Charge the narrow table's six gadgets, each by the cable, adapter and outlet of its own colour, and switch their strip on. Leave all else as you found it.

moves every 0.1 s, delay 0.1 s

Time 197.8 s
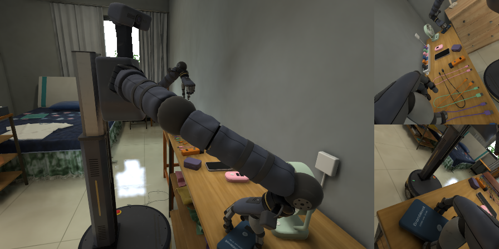C516 R540605351500600500434500575071t515503625i524589625m507590626r490543556l478542551e494525361 L501541563500600500452500588028t515483624i515424625m507457574r490460566l479461560e437543610

Rt500497500r500498507l501498505
Rr500499504l500499503
Rl500500502
Rr500500502l500500502
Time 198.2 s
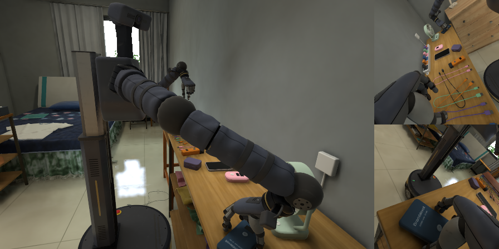C516 R540605351500600500434500575081t515498625i524595625m507595626r490541562l478540556e494525361 L501541563500600500452500588028t515483624i515424625m507457574r490460566l479461560e437543610

Rr500500502
Rr500500502
R499499500r500500502l501500502
R499491500
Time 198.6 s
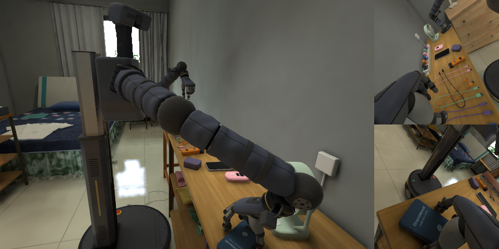C516 R540605351500600500434500575081t515499625i524595625m507595626r490541564l478540558e494525361 L501541563500600500452500588028t515483624i515424625m507457574r490460566l479461560e437543610

R500482500
R500479500r500499501l500499501
R500481500
R500488501
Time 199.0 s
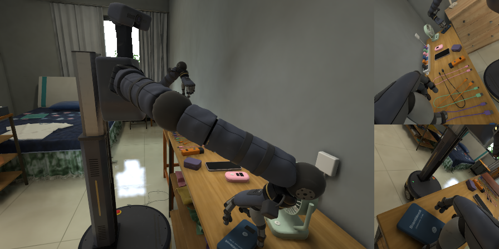C516 R540598351500600500434500575081t515499625i524595625m507595626r490540566l479539559e492522358 L501541563500600500452500588028t515483624i515424625m507457574r490460566l479461560e437543610

hold
R500500500
hold
R500500503t500495500i500505500m500505500
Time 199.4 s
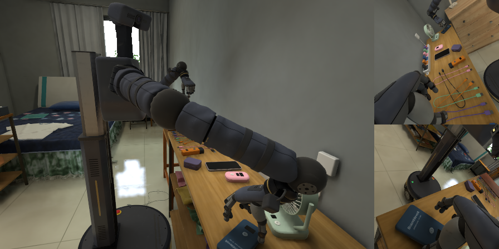C516 R540596351500600500434500575081t515499625i524595625m507595626r490540566l478539560e491521358 L501541563500600500452500588028t515483624i515424625m507457574r490460566l479461560e437543610

R500499517500502500500i500506500m500506500
R501499532500505500500
R502499544499508500500
R502498550500509500500
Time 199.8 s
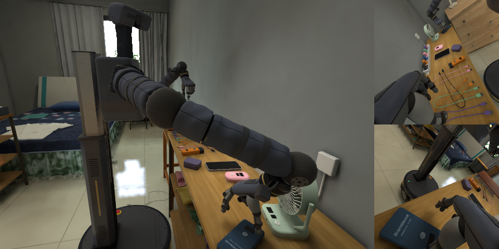C516 R540596360500600500437500578091t515494625i524601625m507600626r490540566l478539560e489520356 L501541563500600500452500588028t515483624i515424625m507457574r490460566l479461560e437543610

R501498552500509500500e493493495
R502498553500509500500
R502498553501509500500
R502498553501509500500
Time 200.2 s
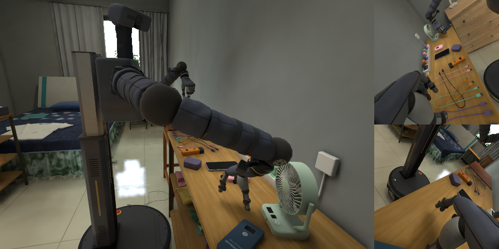C516 R541595383500600499448501585092t515494625i524601625m507600626r490540566l478539560e486518354 L501541563500600500452500588028t515483624i515424625m507457574r490460566l479461560e437544610

R502499552500509500500
R502498552500509499500
R502498553501509499500e508499505
R502498553501509500500e513499508
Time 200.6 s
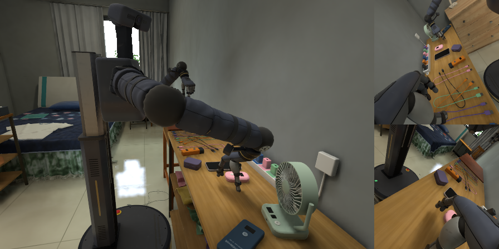C516 R541595408500600499461501592092t515494625i524601625m507601626r490540566l478539560e489518356 L501541563500600500452500588028t515483624i515424625m507457574r490460566l479461560e437543610

R502498552500509500500
R502499552500509500500
R502499553501509499500
R501499553501509499500
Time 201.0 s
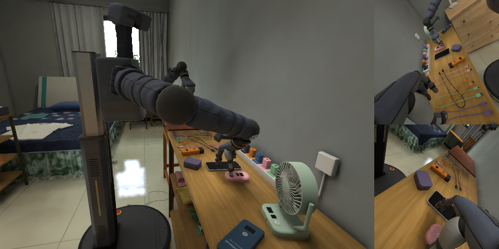C516 R542594431500600499474501597092t515494625i524601625m507601626r490540566l478539560e496519361 L501541563500600500452500588028t515483624i515424625m507457574r490460566l479461560e437543610

R501498551500509500500e520501517
R502499548500508500500e522500520
R501506535500506500500e517500516
R500512521
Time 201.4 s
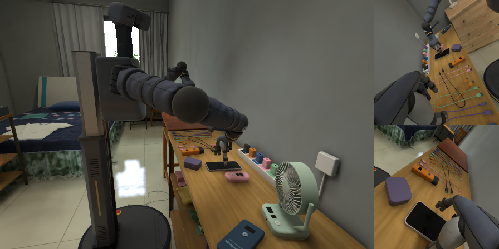C516 R542595450500600498485502599092t515494625i524601625m507601626r490540566l478539560e504520369 L501541564500600500452500588028t515483624i515424625m507457574r490460566l479461560e437543610

R500509508501501499500
hold
hold
R500500500500500500500
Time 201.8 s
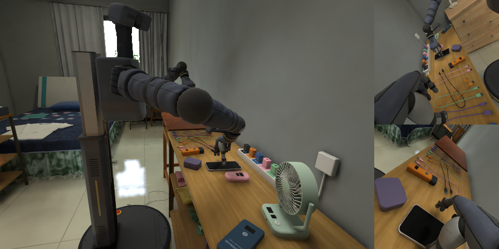C516 R542597452501600499486501599092t515494625i524601625m507601626r490540566l478539560e505521370 L501541563500600500452500588028t515483624i515424625m507457574r490460566l479461560e437543610

R500502500
R500510500500501500500
R500519500499501500500
R500521500
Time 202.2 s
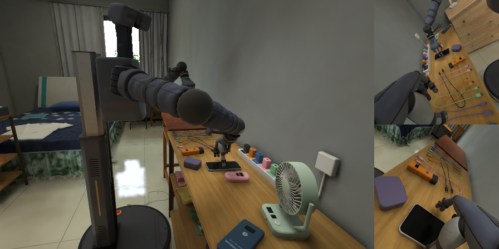C516 R542600453501600499487501599092t515494625i524601625m507601626r490540566l478539560e505522370 L501541563500600500452500588028t515483624i515424625m507457574r490460566l479461560e437543610

R500518500
R500510500
hold
hold
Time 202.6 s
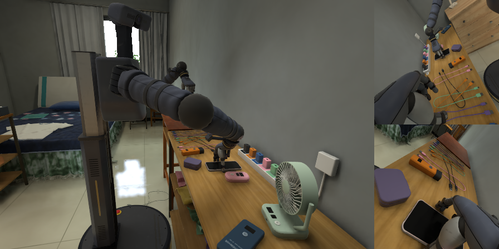C516 R543606453501600499487501599092t515494625i524601625m507600625r490540566l478539560e506525372 L501541563500600500452500588028t515483624i515424625m507457574r490460566l479461560e437543610

hold
Rt500504500i500496500m500496500
Ri500495500m500495500
Rt500504500i500495500
Rt500503500i500495500m500494501
Rt500504500i500495500
Ri500495500m500494501
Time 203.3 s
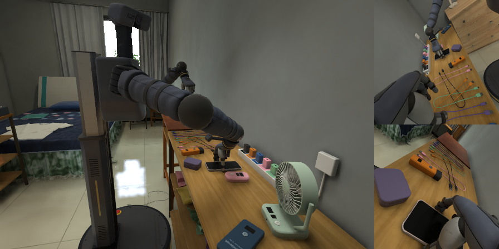C516 R543606453501600499487501599083t515498625i524595625m507598625r490540566l478539560e506525372 L501541563500600500452500588028t515483624i515424625m507457574r490460566l479461560e437543610

Rt500499500i500495500
Ri500501500
Ri500501500
Rm499495500
